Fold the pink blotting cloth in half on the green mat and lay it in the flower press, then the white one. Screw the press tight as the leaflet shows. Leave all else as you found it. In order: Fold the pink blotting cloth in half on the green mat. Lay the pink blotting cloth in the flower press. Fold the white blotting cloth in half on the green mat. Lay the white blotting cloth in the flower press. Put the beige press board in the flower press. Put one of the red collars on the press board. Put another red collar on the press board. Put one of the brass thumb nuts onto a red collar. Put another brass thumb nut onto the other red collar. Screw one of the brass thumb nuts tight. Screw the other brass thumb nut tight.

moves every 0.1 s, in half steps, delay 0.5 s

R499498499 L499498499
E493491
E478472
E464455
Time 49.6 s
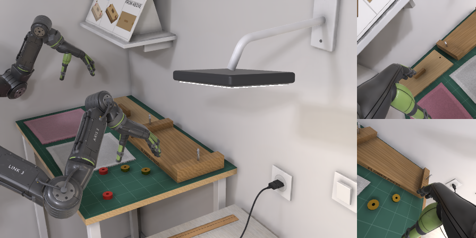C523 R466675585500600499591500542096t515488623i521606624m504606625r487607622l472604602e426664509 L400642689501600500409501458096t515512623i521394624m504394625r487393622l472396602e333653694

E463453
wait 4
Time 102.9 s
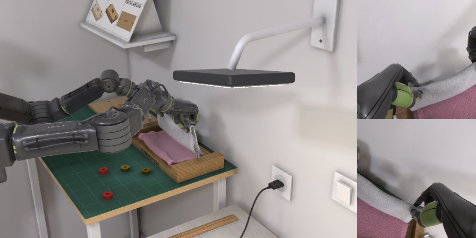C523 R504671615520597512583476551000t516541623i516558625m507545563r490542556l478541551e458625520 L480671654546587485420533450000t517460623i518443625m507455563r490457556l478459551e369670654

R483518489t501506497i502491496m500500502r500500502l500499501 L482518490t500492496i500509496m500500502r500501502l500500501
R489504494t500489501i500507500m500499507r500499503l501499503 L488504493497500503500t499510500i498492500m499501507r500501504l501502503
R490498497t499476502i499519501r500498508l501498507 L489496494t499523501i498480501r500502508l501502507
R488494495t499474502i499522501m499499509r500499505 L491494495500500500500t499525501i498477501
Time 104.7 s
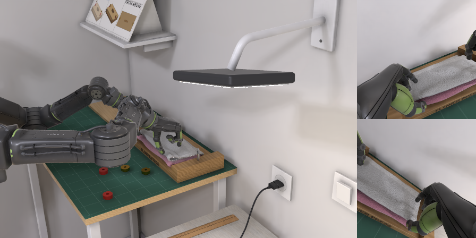C523 R491680607515598510584482551030t515515625i515578626m506543574r490540566l478539560e459629512 L467680646533591477416518448031t515485624i515421625m506457574r490459566l479461559e363676654

hold
Li500499501m500500501
Lt500506501i501492501m500499511
Lt500516501i504486501m499490532
Lt501520500i505478499m499462546
Lt501520498i506480498m500441538
Lt500514498i505488498m501455520
Lm501473503
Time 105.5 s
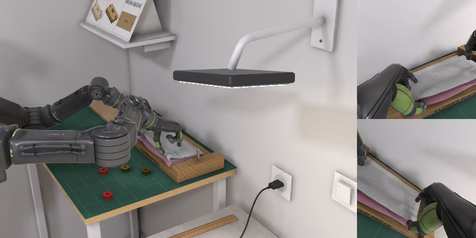C523 R491680607515598510584482551030t515515625i515578626m506543574r490540566l478539560e459629512 L468680646533591477416518448033t515486624i515419626m506457577r490459566l479461559e363676654

Lm501488499
Li501499500
Rt500499500i500501500m500500501
Rt500494501i501508501m500501512 Lm500499500
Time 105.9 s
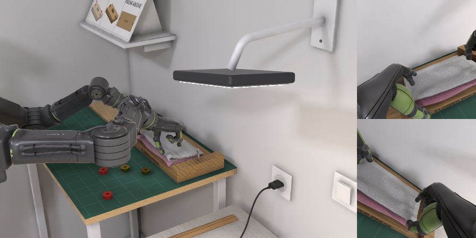C523 R491680607515598510584482551030t515515625i515578626m506543574r490540566l478539560e459629512 L468680646533591477416518448087t515507624i521396625m505413625r490459566l479461559e363676654

Rt500484501i504515501m499515535
Rt500477499i507523499m499537547
Rt500479498i506520498m501558538
Ri505512497m501544517
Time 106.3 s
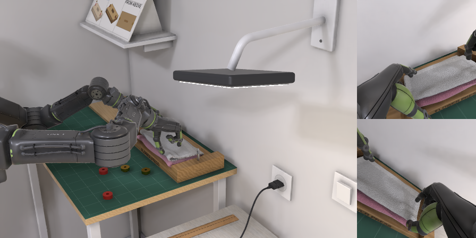C523 R491680607515598510584482551030t515515625i515578626m506543574r490540566l478539560e459629512 L468680646533591477416518448096t515512623i524395625m506394625r490459566l479461559e363676654

Rm501527502
Rm501512499
hold
hold
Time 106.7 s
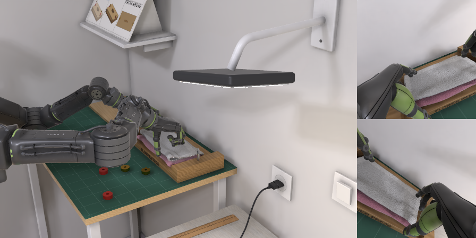C523 R491680607515598510584482551069t515497625i520598626m505565617r490540566l478539560e459629512 L468680646533591477416518448096t515512623i524396625m506394625r490459566l479461559e363676654

Rm500501500
hold
hold
hold
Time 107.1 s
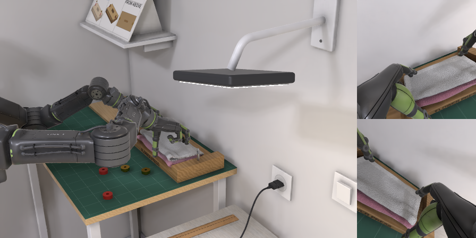C523 R491680607515598510584482551096t515488623i523602626m506605625r490540566l478539560e459629512 L468680646533591477416518448096t515512623i524396625m506394625r490459566l479461559e363676654

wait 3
R498496496500498500500t500502501i500502500m500499500 L497494500t500498501i500501500m500502500
R497488487t500517502i500491500m500488500 L497478500t500484501i500512500m500512500
R498480475500496500500e499484476 L497458503i500511500m500512500e506492502
R498478459497484500500i500490500m500488500 L491442521503500503500i500509499m500512500e513466519
R498482443496472502500t500508499i500491499m500488500 L480436543505500507500i500509499m500512500
R499484429496466502500t500509500i500490500m500488500 L470456571507500511500i500513500m500512500
R498486421496466502500t500511500i500489500m500488500 L463484591508500512500t500499498i500513500m500512500
R498484418496466502500t500503500i500499500m500499500 L460498602510498513500t500490499i500506500m500505500
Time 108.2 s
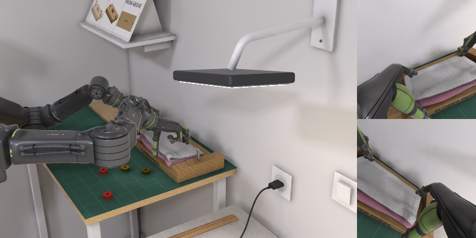C523 R491678606515598510583482552086t515497625i523597626m506599626r490540566l478539560e459628509 L468677646534591477416518448088t514506624i524404626m506401625r490459566l479461559e364674654

R497484419496466502500t500509499i500497500m500497499r500501498l501500498 L458500600510498513500t500488500i500503500m500505500
R497484419496464502500t500502500i500496500m500496500r500501500l501500500 L459502599508498515500t500497500i500502500m500502500
R498486418496464502500t500502500i500495500 L459502599510498513500t500493500i500506500m500507499r500500498l500500499
R500486419493464502500t500502500i500498500m500498500r500500501l500500501 L461500597508498512500t500498500i500501500m500501500r500501500l500501500
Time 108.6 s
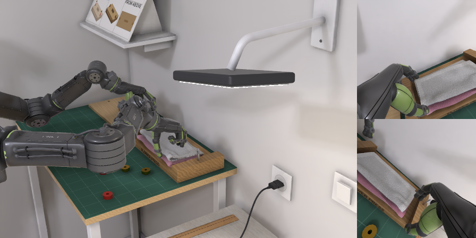C523 R491676595512599509574485566062t515508625i523586625m506586625r490540566l478539560e457626497 L464667654530593480416516449066t515495625i524415625m506414625r490459566l479461559e364668660

R501486418493464502500t500499500i500499500m500499500 L459500599510498513500t501488499i500504500m500505499r500500499l500500499
R498484418496464502500 L460502602510500513500t500499500i500497500m500498500r500500501l500500501
R497486419496466502500 L459502599510500513500t500501500i500498500
R497486417494464501500 L461502597510498513500
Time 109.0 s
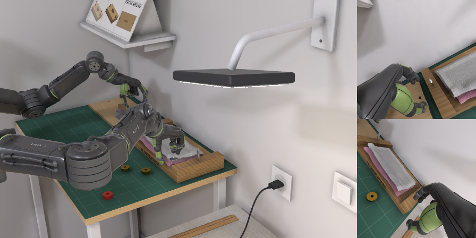C523 R491673577509599509555488583048t515517624i523580626m506580625r490541565l479539559e451625479 L455668676520597487415510448049t515486624i524422625m506421625r490459566l479461559e358662667

R498484418494464501500 L461508590510498513500m500499501
R498484418496464502500 L471524567508498509500
R500486419496464502500 L481538544
R498486421496466502500e492494494 L491544521503500503500
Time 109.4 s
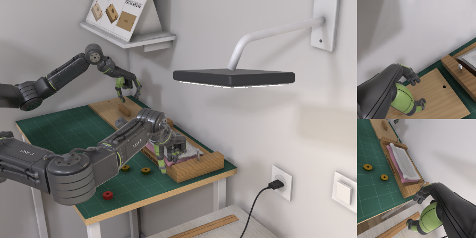C523 R491670557505600507529492595046t515516625i523577626m506578625r490541566l479539560e443626465 L446669701509599494414505448040t515480624i524425625m506424625r490460565l478461559e354655673

R497488425493468502500e495492496 L495538506502500501500
R499488439494474501500 L498524499
R497492456497480500500
R497494479
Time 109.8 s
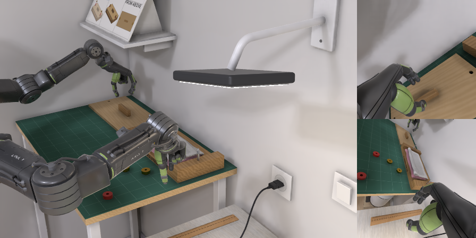C523 R491667539502600504504496600046t515516625i523577626m506577625r490541566l479539560e439627459 L439673718501600500415500447045t515483624i524423625m506422625r490460566l478461560e354651674

R498498493
R497498500497500500500
hold
hold
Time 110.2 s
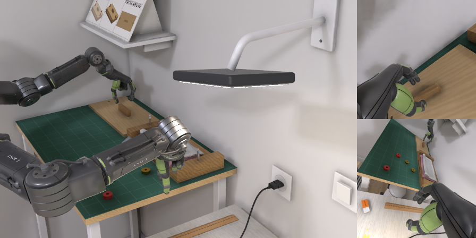C523 R491665524500600501482499598046t515516625i523577626m506577625r490541566l479539560e437626458 L438680720500600500415500447045t515483624i524423625m506422626r490460566l478461560e353654674

L497510500
L497524500
L497538500
L497542500498500499500
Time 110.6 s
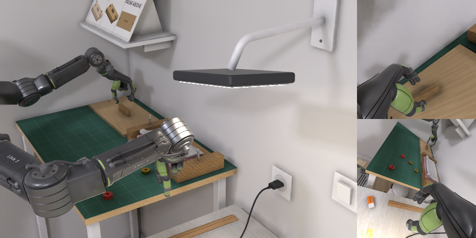C523 R491665522500600501480499598046t515516625i523577626m506577625r490541566l479539560e437626458 L438680720500600500415500447045t515483624i524423625m506422626r490460566l478461560e353654674

L497536500
L497528500
L497514500
hold
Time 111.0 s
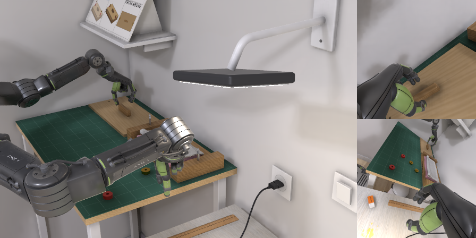C523 R491665522500600500480500598046t515516625i523577626m506577625r490541566l479539560e437626458 L438682720500600500415500447045t515483624i524423625m506422626r490460566l478461560e353655674

hold
L497498500t500495500i500505500m500505500
hold
Li500505500m500506500
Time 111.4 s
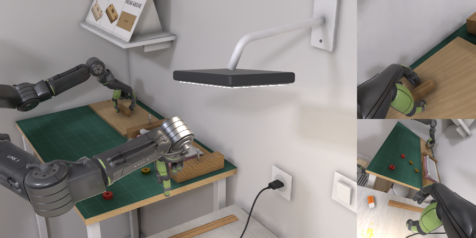C523 R491665523500600500480500598046t515516625i523577626m506577625r490541566l479539560e437626458 L438691720500600500415500447045t515483624i524423625m506422626r490460566l478461560e352659672

Lt500496500i500505500m500506500
Li500504500m500506500
Lt500497500i500504500m500506500
Lt500496500i500505500m500506500
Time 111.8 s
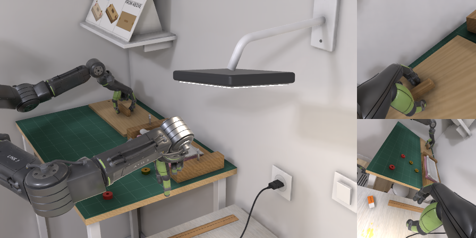C523 R491665522500600500480500598046t515516625i523577626m506577625r490541566l479539560e437626458 L438691720500600500415500447039t515480624i524427625m506426626r490460566l478461560e352659672

Lm500506500
Lt500496500i500505500m500506500
Lt500496500i500505500m500506500
Lt500496500i500505500m500501499
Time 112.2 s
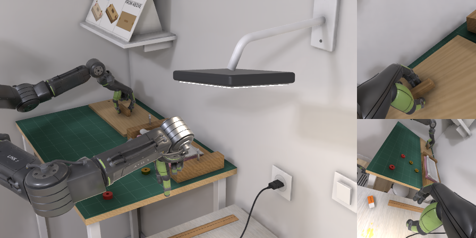C523 R491665522500600500480500598046t515516625i523577626m506577625r490541566l479539560e437626458 L438691720500600500415500447030t515477624i524431625m506432626r490460566l478461560e352659672

Lt500496500i500505500
Lt500496500i500503500m500500499
Lt500496499i499502499m500504499
Lt501488496i499506497m500508497r500500498l501500498
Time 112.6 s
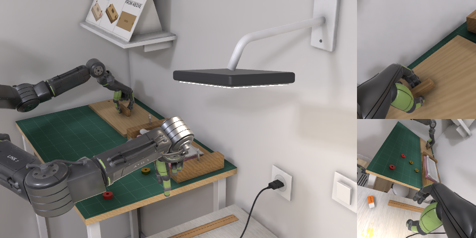C523 R491665522500600500480500598046t515516625i523577626m506577625r490541566l479539560e437626458 L438691720500600500415500447019t515472624i524437625m506439626r490460566l478461560e352659672

Lt502480493i498511496m499512495r500500497
Lt502479492m499512495l501500497
Li498511496m499512495r500500497l501500497
Lr500500497
Li498511496l500500498
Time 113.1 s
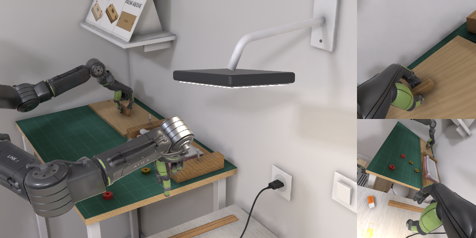C523 R491665522500600500480500598046t515516625i523577626m506577625r490541566l479539560e437626458 L438691720500600500415500447013t516469624i524440625m507440625r490460565l479461559e352659672

Lr499500497l500500498
L497494500
L497478500r500499497l500499498
L494456498
L485432493e490476515
L473418485r499499498l500499498
